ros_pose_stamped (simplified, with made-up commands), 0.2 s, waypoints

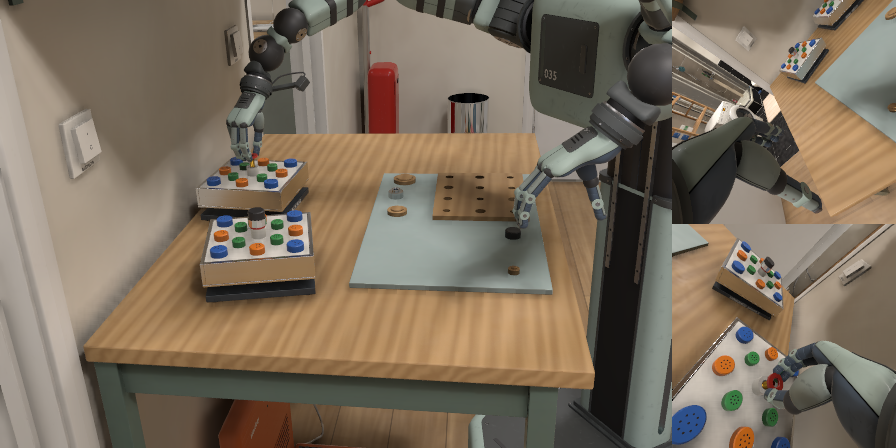R 616 -328 114, 0 -1 -100, 82 57 -1, 18, tips 12 23 104, 20 54 105, 6 54 106, -8 36 47. L 415 338 183, 1 0 -100, -90 44 -1, 81, tips 13 10 103, 18 -89 104, 3 -89 105, -11 -90 102. Base. Camera 1006 1014 563, -35 -84 -40, -91 41 -5
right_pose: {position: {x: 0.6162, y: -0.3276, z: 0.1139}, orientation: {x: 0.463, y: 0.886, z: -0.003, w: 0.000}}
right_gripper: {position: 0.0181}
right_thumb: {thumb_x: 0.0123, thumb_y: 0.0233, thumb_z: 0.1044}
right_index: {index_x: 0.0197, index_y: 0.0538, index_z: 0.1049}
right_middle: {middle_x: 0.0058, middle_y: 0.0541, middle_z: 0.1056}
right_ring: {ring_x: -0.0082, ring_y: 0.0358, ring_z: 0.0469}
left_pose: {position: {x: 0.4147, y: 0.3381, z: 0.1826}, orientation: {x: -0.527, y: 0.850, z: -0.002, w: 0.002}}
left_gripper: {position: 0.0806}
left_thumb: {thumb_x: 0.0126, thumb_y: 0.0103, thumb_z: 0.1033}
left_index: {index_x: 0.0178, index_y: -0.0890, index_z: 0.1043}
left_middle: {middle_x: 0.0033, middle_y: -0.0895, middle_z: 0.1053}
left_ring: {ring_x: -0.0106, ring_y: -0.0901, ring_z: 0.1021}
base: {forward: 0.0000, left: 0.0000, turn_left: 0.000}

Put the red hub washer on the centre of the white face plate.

right_pose: {position: {x: 0.6154, y: -0.3256, z: 0.1139}, orientation: {x: 0.463, y: 0.886, z: 0.000, w: -0.004}}
right_gripper: {position: 0.0031}
right_thumb: {thumb_x: 0.0130, thumb_y: 0.0323, thumb_z: 0.1024}
right_index: {index_x: 0.0197, index_y: 0.0506, index_z: 0.1042}
right_middle: {middle_x: 0.0055, middle_y: 0.0489, middle_z: 0.1036}
left_pose: {position: {x: 0.4147, y: 0.3383, z: 0.1825}, orientation: {x: -0.527, y: 0.850, z: -0.002, w: 0.002}}
